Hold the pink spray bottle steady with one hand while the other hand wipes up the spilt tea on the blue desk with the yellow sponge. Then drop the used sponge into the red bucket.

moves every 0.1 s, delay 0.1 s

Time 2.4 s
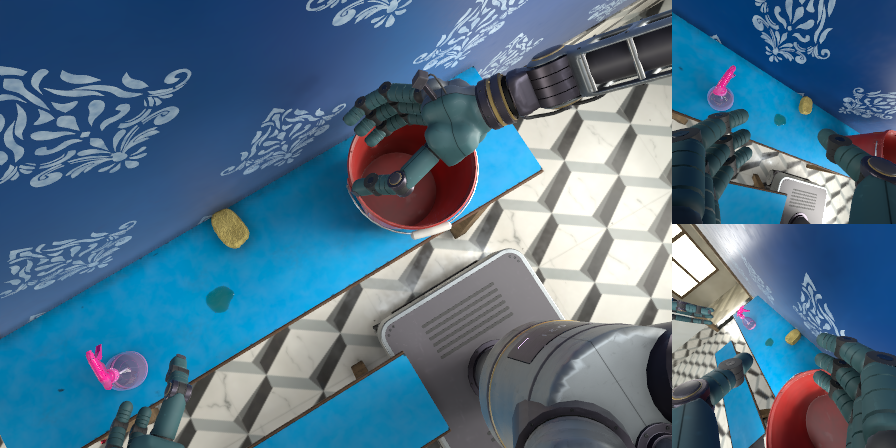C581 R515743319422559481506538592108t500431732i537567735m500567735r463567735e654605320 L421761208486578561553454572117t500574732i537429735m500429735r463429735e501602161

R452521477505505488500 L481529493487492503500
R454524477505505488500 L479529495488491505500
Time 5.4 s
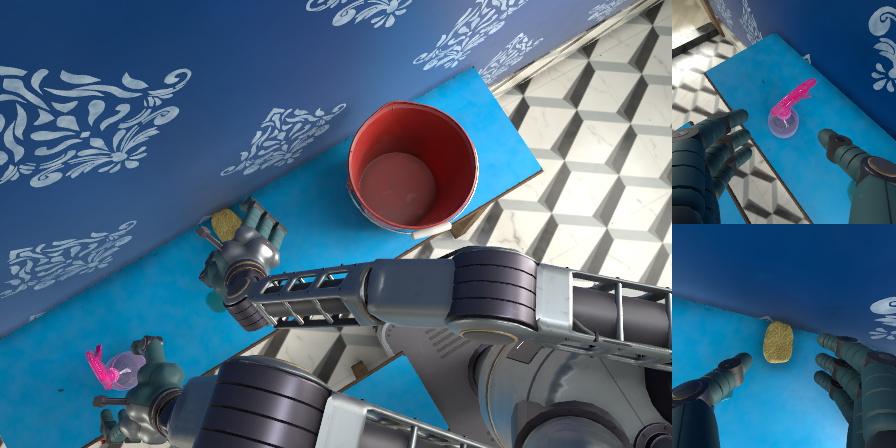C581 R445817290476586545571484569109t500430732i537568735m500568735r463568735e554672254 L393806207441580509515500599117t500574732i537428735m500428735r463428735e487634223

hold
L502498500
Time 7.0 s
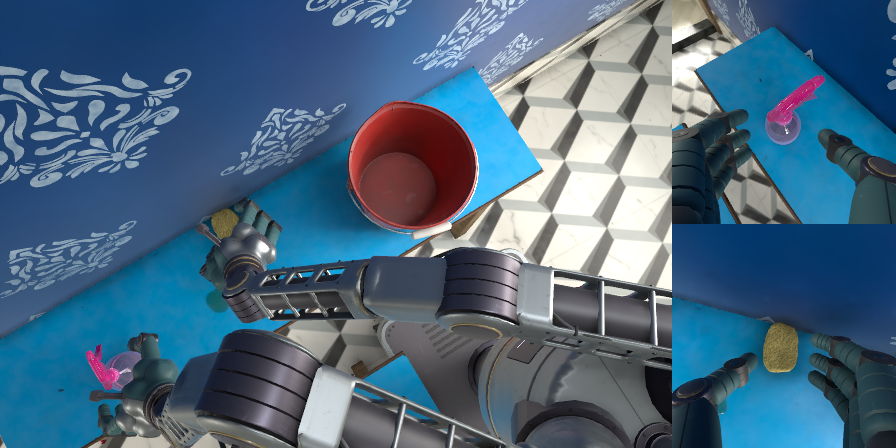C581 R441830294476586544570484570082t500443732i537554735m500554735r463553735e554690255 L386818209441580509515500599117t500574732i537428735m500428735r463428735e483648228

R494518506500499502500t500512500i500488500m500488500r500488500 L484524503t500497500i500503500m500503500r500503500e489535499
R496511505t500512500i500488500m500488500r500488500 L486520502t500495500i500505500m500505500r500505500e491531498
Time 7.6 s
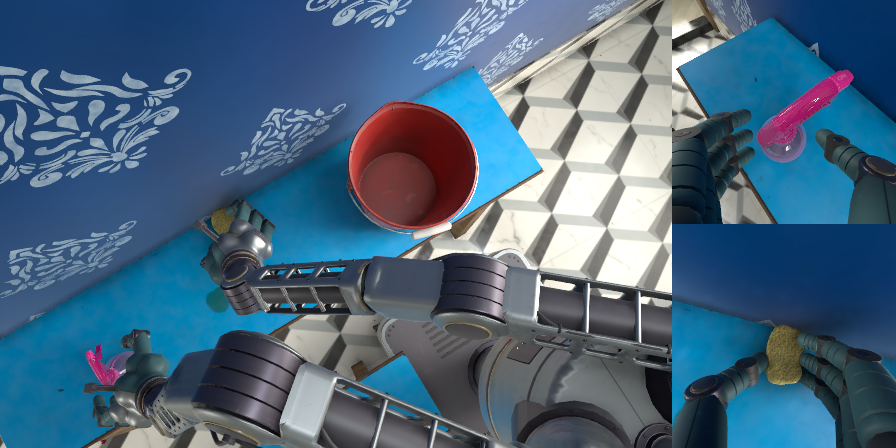C581 R439836296475586544570484570050t500460733i537533735m500538735r463538735e555700254 L379830210441580509515500599105t500568732i537435735m500435735r463435735e479661227

Rt500511497i500496499m500492498r500492499 Lt500495500i500505500m500505500r500505500e499506500
Rr500492499 Lt500495500i500505500m500505500r500505500
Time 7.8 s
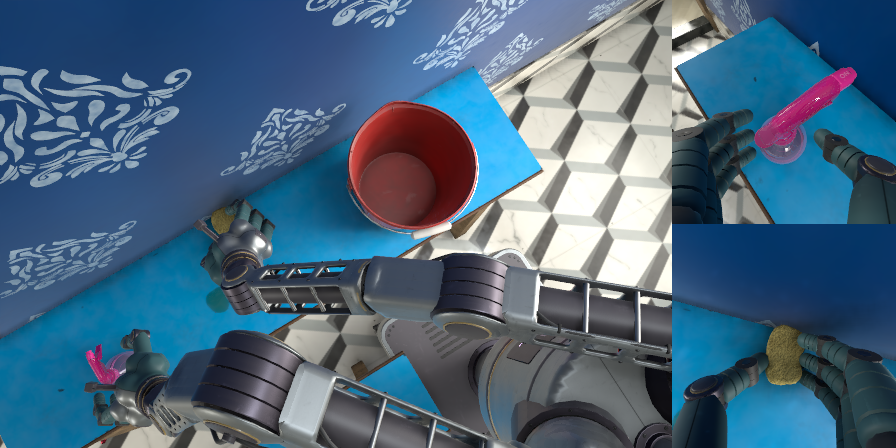C581 R439836296475586544569484570050t500460732i537534734m500539735r463538734e555700254 L379830210441580509515500599101t500566732i537437735m500437735r463437735e479661227

Lt500495500i500505500m500505500r500505500
Lt500495500i500505500m500505500r500505500
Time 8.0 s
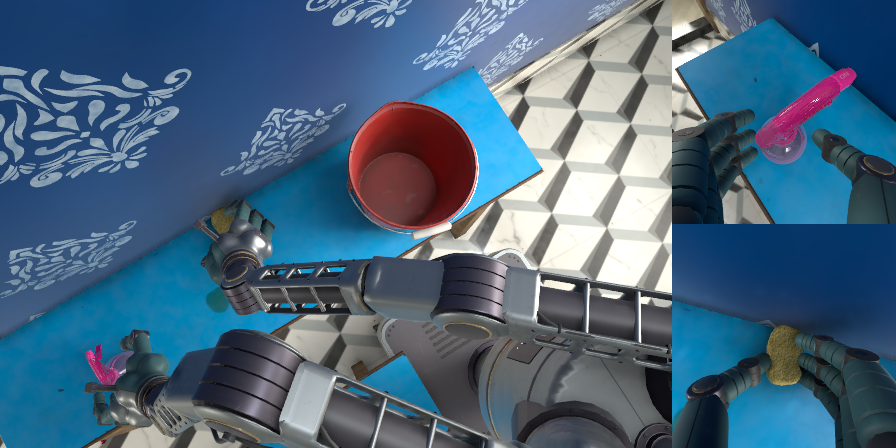C581 R439836296475586545569484570044t500464731i537530734m500536735r463536734e555700254 L379830210440580509515500599095t500563732i537440735m500440735r463440735e479661227

Rt500507498i500499500 Lt500495500i500505500m500505500r500505500
Rr500493499 Lt500495500i500505500m500505500r500505500
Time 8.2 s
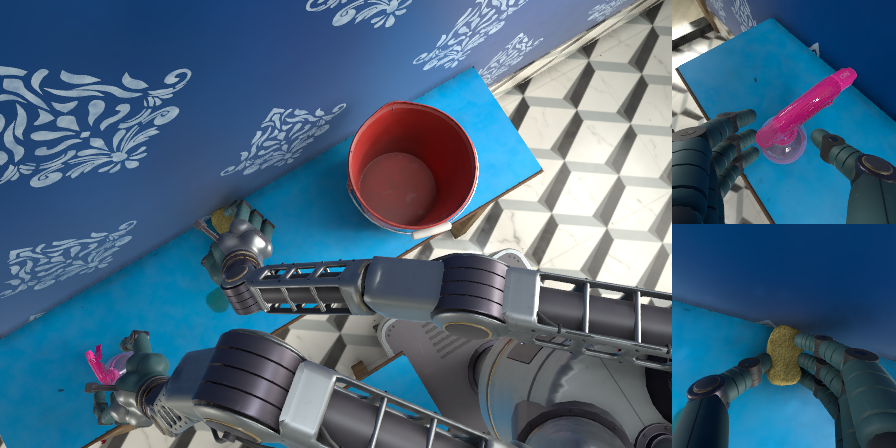C581 R439836296475586545569484570042t500465731i537529733m500536734r463536734e555700254 L379830210440580509515500599088t500560732i537443735m500443735r463443735e479662227

Rm500494499 Lt500495500i500505500m500505500r500505500
Lt500495500i500505500m500505500r500505500
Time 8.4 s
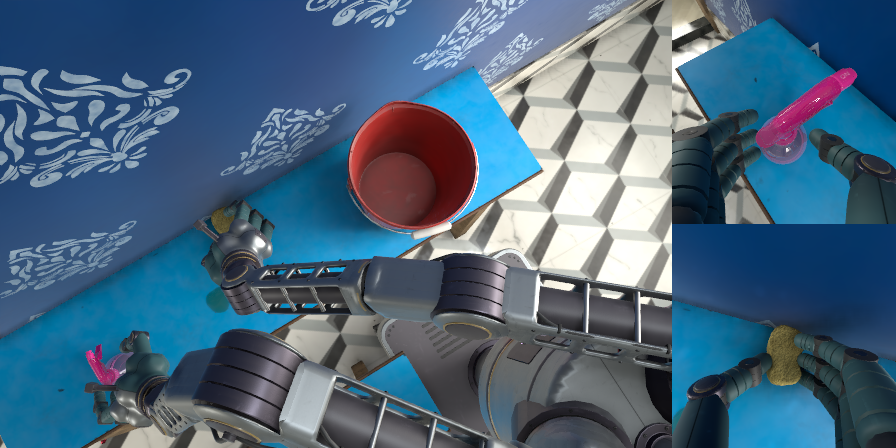C581 R439836296475586545569484570041t500465731i537529733m500536734r463536734e555700254 L379830210440580509515500599083t500557732i537446735m500446735r463446735e479662227

Lt500495500i500505500m500505500r500505500
Lt500499500i500505500m500501500r500505500
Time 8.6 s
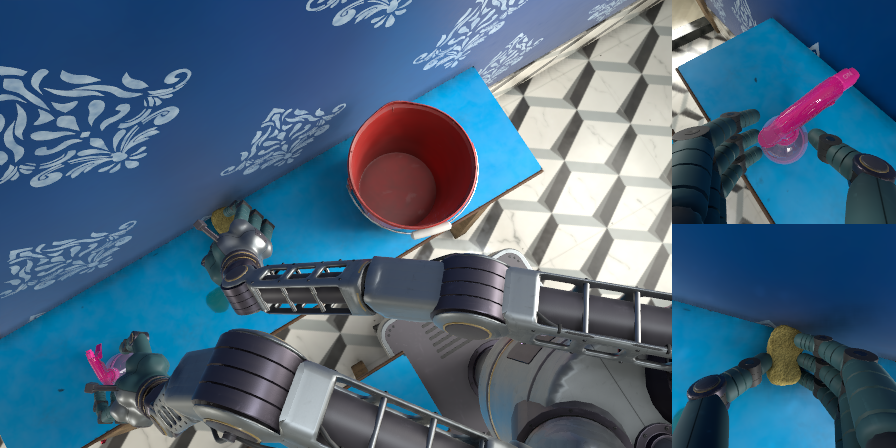C581 R439836296475586545569484570041t500466731i537529733m500535735r463535734e555700254 L379830210440580509515500599080t500556732i537448735m500447735r463448735e479662227

R502502499 Lt500501500i500506500r500506500
R502498499 Lt500501500i500506500r500506500
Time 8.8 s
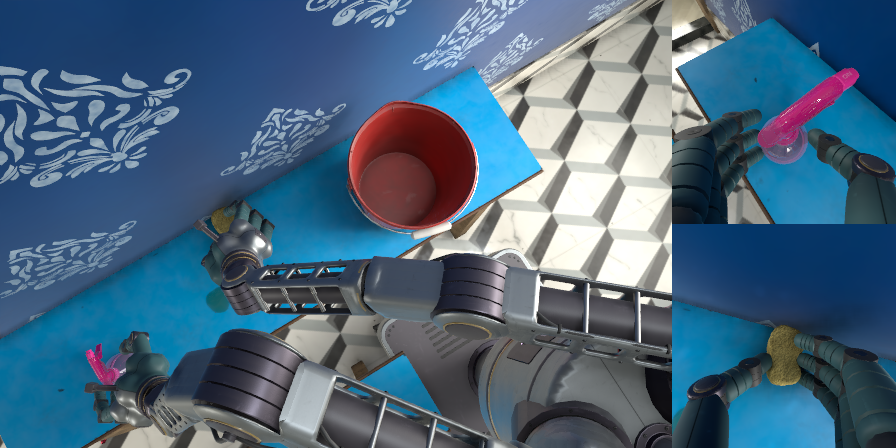C581 R439836296475586545569484570041t500466731i537529733m500535735r463535734e555700254 L379830210440580509515500599080t500556732i537452735m500447735r463452735e479662227

R502491498 Li500506500r500501500
R501480493i500499500m500494499 Li500506500
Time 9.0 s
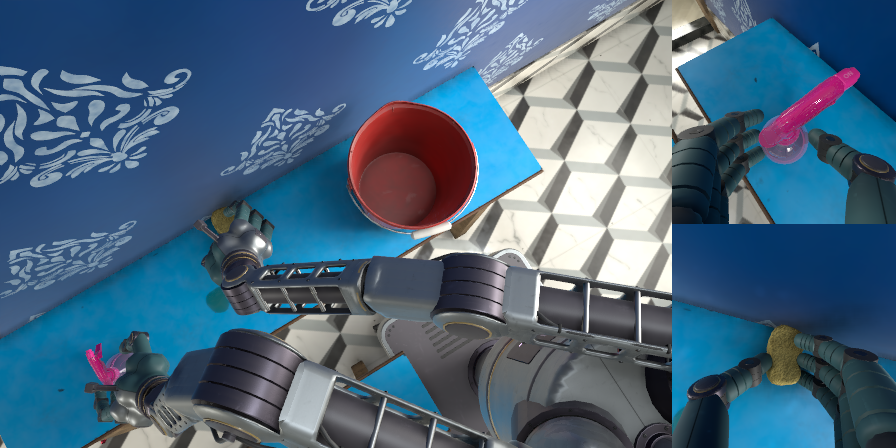C581 R439835296475586544569484570041t500466731i537529733m500535735r463533734e555698254 L378830210440580509515500599081t500557732i537456735m500448735r463454735e479661227

R500471487t500506499 Li500506500
R499473485r500496499 Li500506500
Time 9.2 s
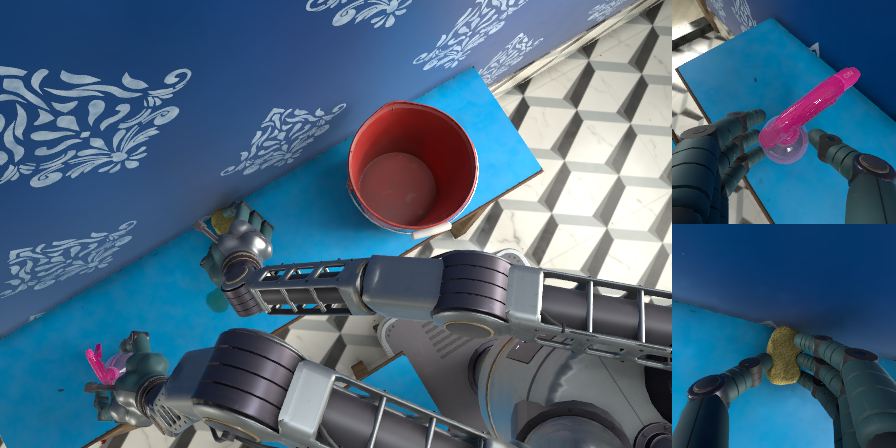C581 R438832295474586544569485570040t500466731i537529733m500534735r463532734e555695255 L378830210440580509515500599081t500557732i537459735m500448735r463453735e479661227

R500484488t500506499i500499500m500494499 Li500506500
R501493493t500507498r500495499 Li500506500
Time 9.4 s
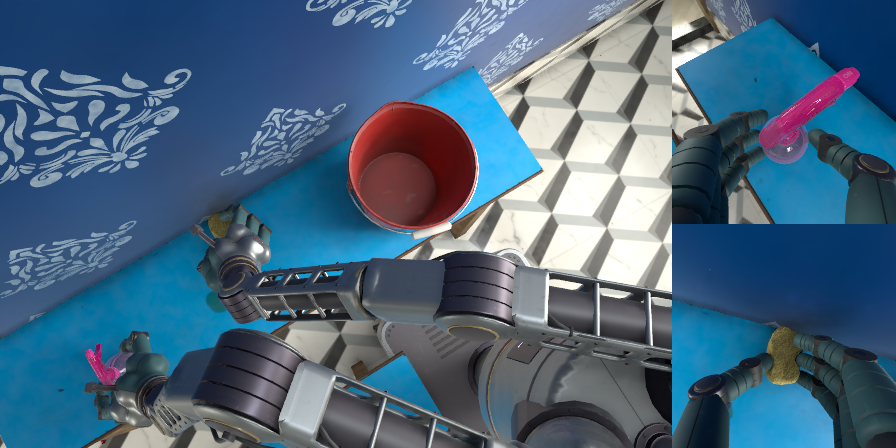C581 R438827292474586544569485570039t500466731i537528733m500534735r463532734e554689254 L379830210440580509515500599081t500557732i537462735m500448735r463453735e479661227

Ri500499500 Li500506500
Rt500504499i500500501m500496499r500497500 Li500506500
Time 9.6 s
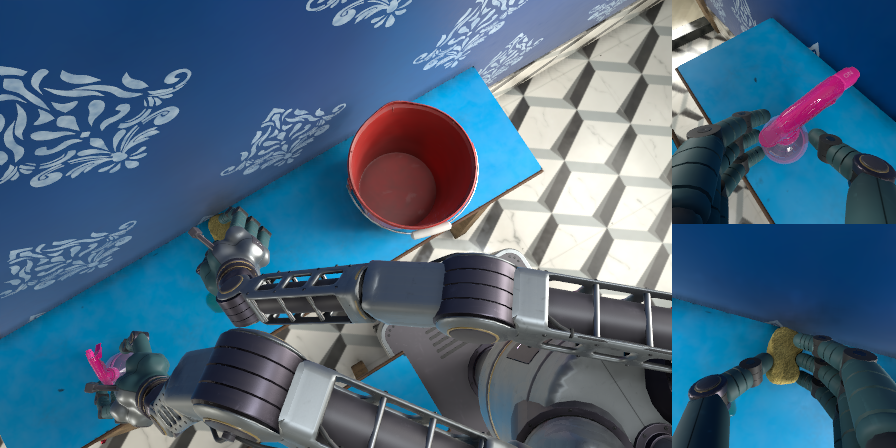C581 R438827291474586544570485570038t500467731i537528733m500533735r463532734e554688253 L378830210440580509515500599081t500557732i537466735m500448735r463453735e479661228

Rt500501500i500501501m500497499r500498500 Li500506500
Lt500499500i500501500r500501500
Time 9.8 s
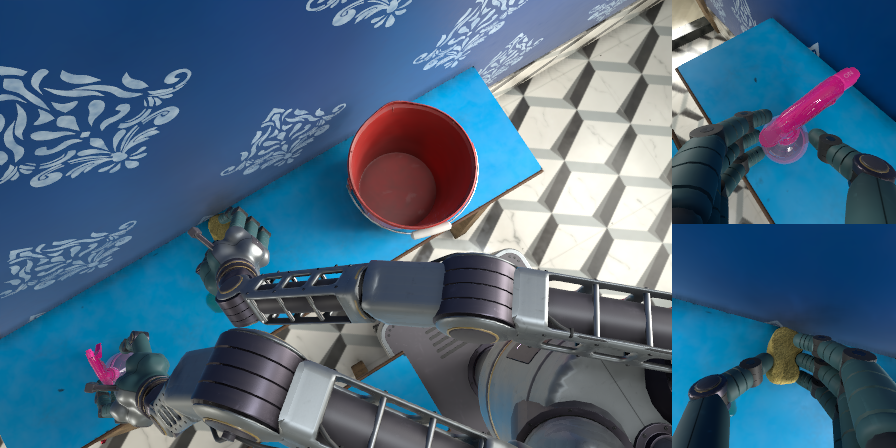C581 R438826291474586544570485570039t500466731i537528734m500534735r463532735e554688253 L379830210440580509515500599081t500557732i537469735m500448735r463453735e479661228

Rt500502500m500496499 Lt500495499i500501499m500503499r500503499
Lt500492499i500502499m500504499r500505499
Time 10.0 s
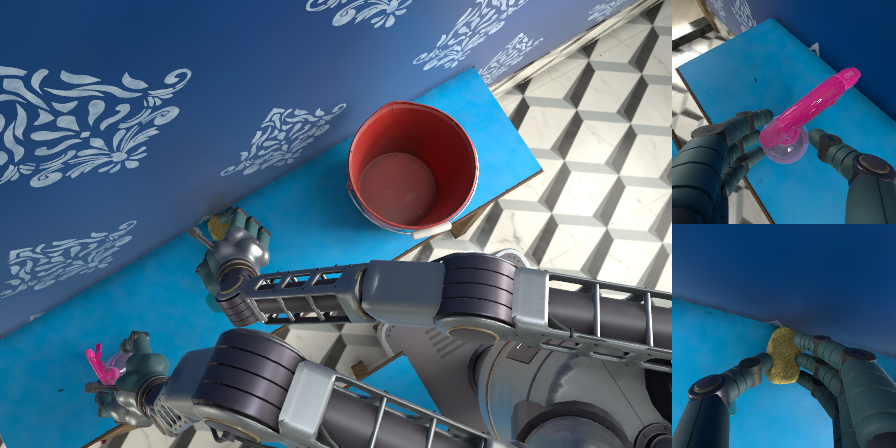C581 R438827291474586544570485570041t500465732i537528734m500534735r463532735e554688253 L379830210440580509515500599080t500556732i537469735m500448735r463453735e479661227

R501498499t500504499 L500497499t500490498i500504498m500505499r500505499
hold
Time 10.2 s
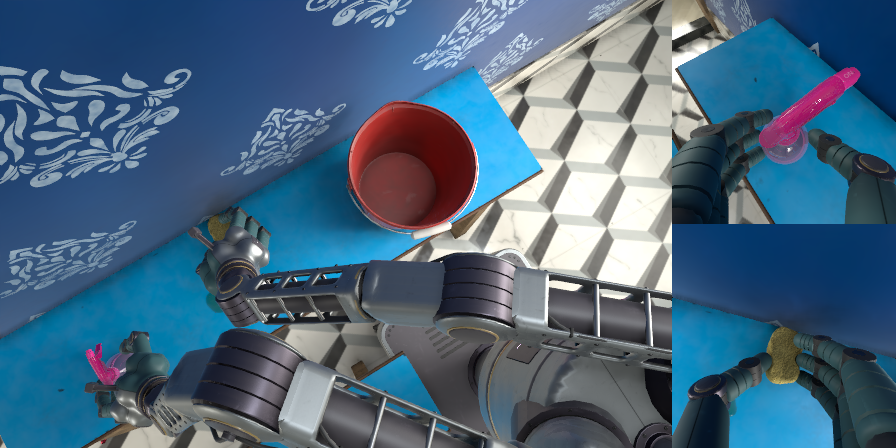C581 R438827291474586544570485570041t500464732i537528734m500534735r463532735e554688253 L378830210440580509515500599078t500555732i537470735m500449734r463454735e479661227

L500497499i500505498m500505499r500506499
R502497499 Li500504499m500506499
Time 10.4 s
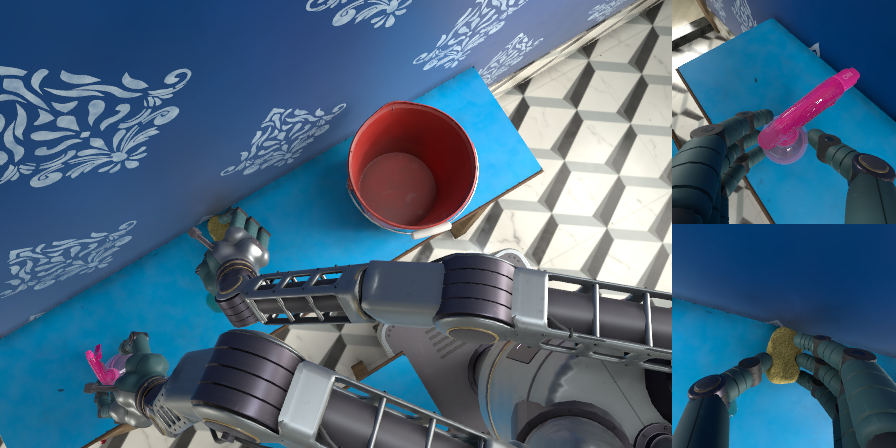C581 R438827291474586544570485570041t500464732i537528734m500534735r463532735e554689253 L378830210440580509515500599077t500554731i537471734m500449734r463454735e479661227

Lt500492499
Lm500505500
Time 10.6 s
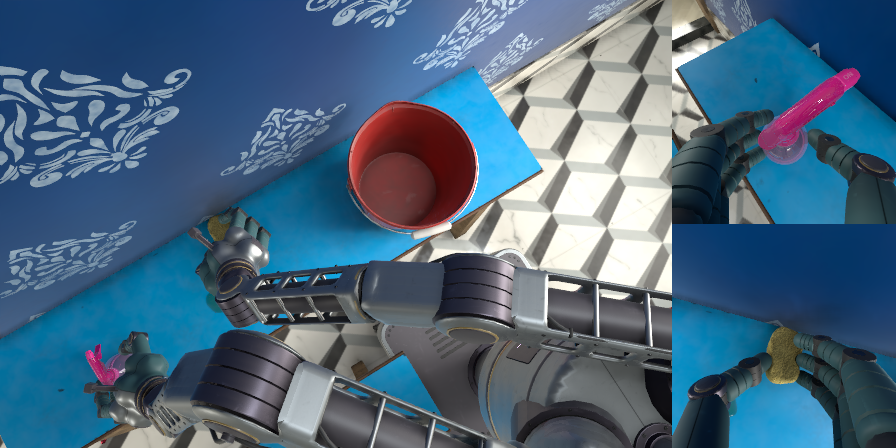C581 R438827290474586544570485570041t500464732i537528734m500534735r463532735e554689253 L378830210440580509515500599076t500554731i537471734m500450734r463455735e479661227

R501498498500498500500
R501498493500496500500
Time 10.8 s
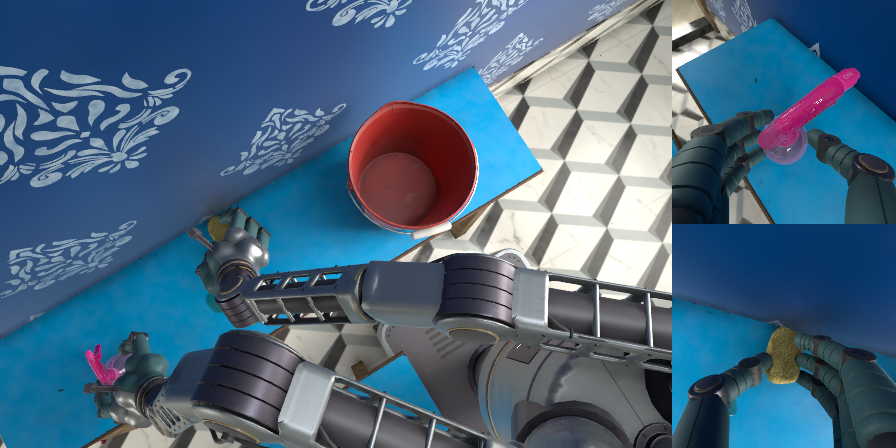C581 R438826290474586544569485570041t500464732i537528734m500534735r463532735e554688253 L378830210440580509515500599075t500554731i537471734m500450734r463455735e479661227

R502499485500492500500e500493495
R502499475500486500500
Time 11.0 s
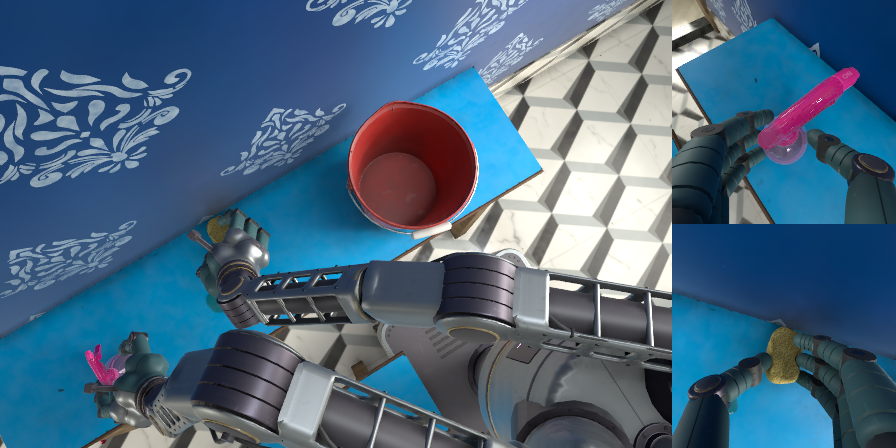C581 R437827289473586543567485573041t500464732i537528734m500534735r463532735e554688253 L378830210440580509515500599075t500553731i537471734m500450735r463455735e479661227

R502500469501482500500t500506498r500496499 Lt500491499i500504499m500505499r500505499
R502501467501480500500i500499499m500495499
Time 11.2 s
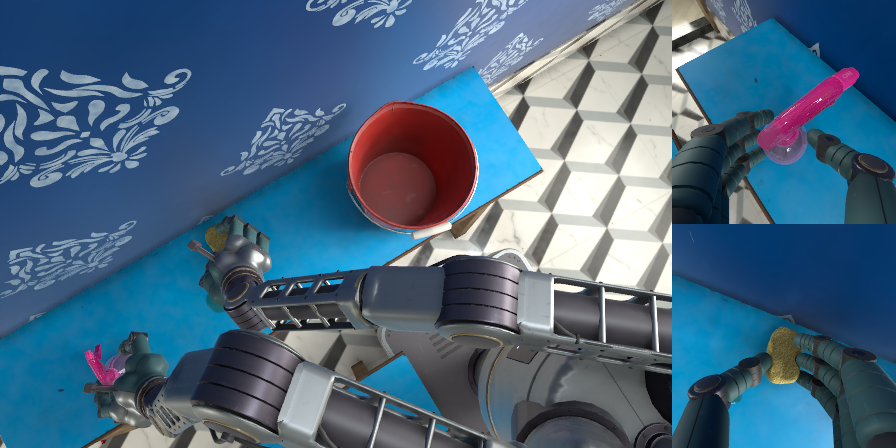C581 R437827282466586539555484582041t500464732i537528734m500534735r463532735e553681251 L378830210440580509515500599074t500553731i537471734m500451735r463455735e479661227

R502505467500481500500t500507498m500494499
R500508469499481499500t500508498r500495499
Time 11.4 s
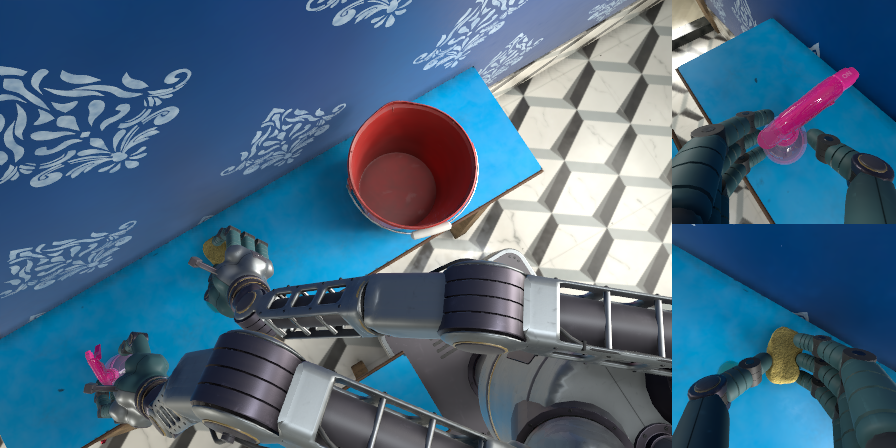C581 R437829275461585535543484589040t500465732i537527734m500533735r463532735e553677250 L378830210440580509515500599073t500553732i537472734m500451734r463455735e479661227

R499512472499483499500t500508498i500499500
R499514477499488500500t500508498i500499500m500494499r500495499
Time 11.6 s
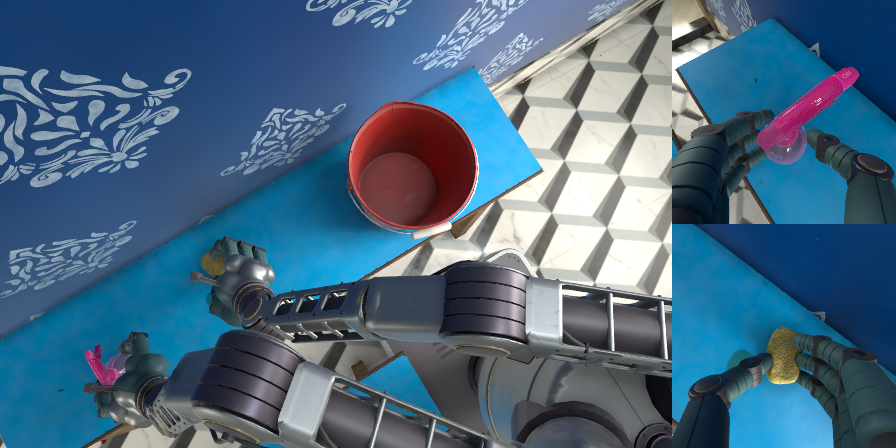C581 R437830270459586531534483592038t500466732i537527733m500533735r463531735e553677250 L378830210440580509515500599073t500552732i537472734m500451734r463455735e479661227

R499514482499494500500
R500510488t500506498
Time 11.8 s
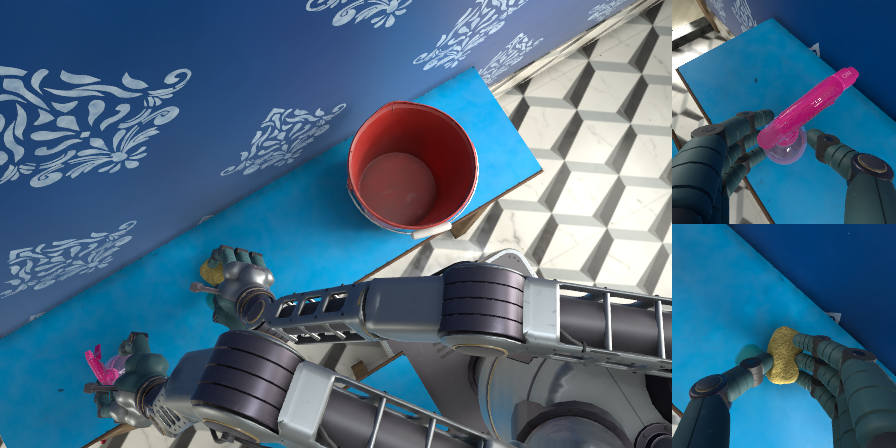C581 R436834266457586527527484595037t500467731i537527733m500533735r463531735e553679249 L378830210440580509515500599073t500552732i537472734m500451734r463455735e479661227

R499505491t500502499i500501500m500496499r500497499
R499502487499499501500t500501500i500501501
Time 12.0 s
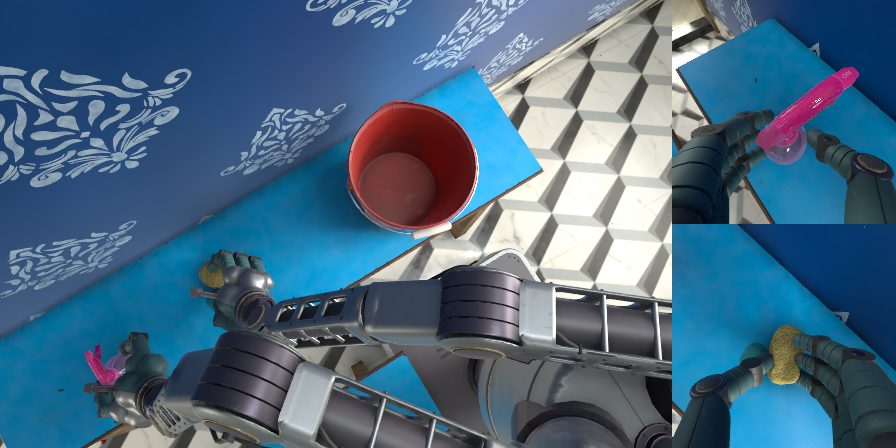C581 R436836264457586527527483595036t500468731i537526733m500533735r463531735e553681248 L378830210440580509515500599073t500552732i537472734m500451734r463455735e479661227

R497502480i500502501m500496499r500497499 L501498500
R495502472t500503499i500501500m500495499e498516486
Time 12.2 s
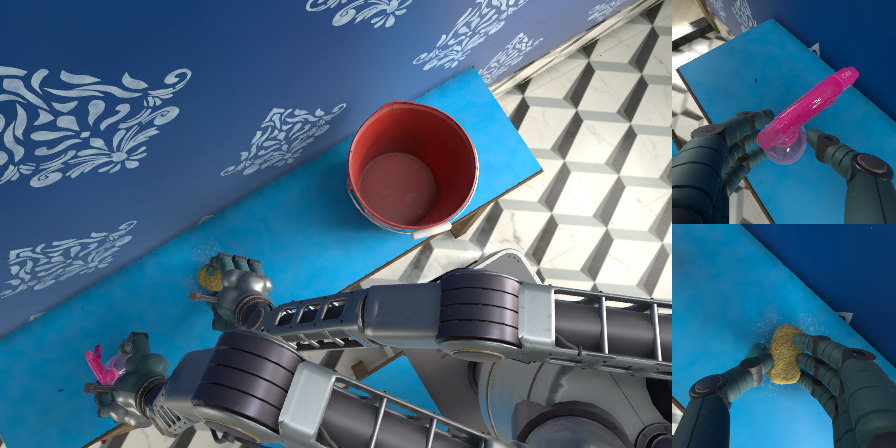C581 R434836260456586527526483595039t500466732i537528734m500534735r463533735e553682246 L378830210440580509515500599073t500552732i537472734m500451734r463456735e479662227

R494502467e498518481
R494501465
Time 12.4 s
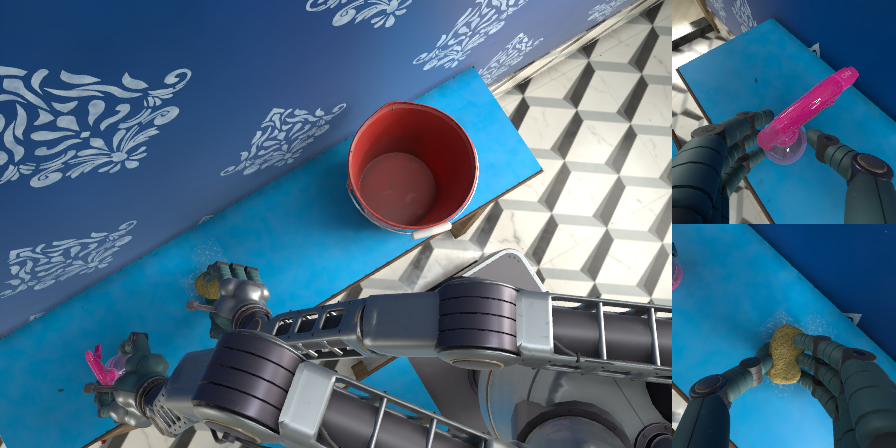C581 R433836256456586527526483595040t500466732i537528734m500534735r463533735e552683245 L378830210440580509515500599073t500552732i537472734m500451734r463456735e479662227

R494501469t500506499i500499500m500493499r500493499
R496502476t500508498i500498500m500492498r500493498
